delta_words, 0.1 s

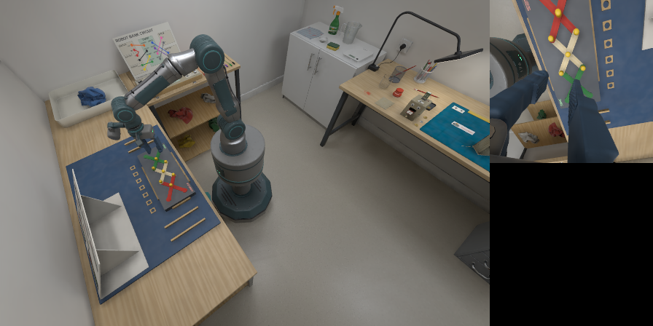R -471 761 596, -1 100 0, -100 -1 -9, 40. Base. Camera 1778, -2 83 56, 100 2 0

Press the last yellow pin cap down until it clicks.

done
